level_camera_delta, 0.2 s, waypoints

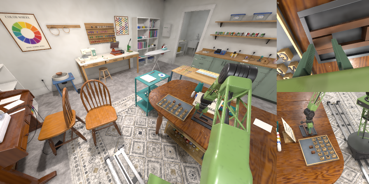R 685 845 705, 0 100 0, 73 0 -69, 44. Base. Camera 879, 0 59 81, 100 0 0

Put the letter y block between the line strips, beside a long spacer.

R487487508500486500496 B500500500
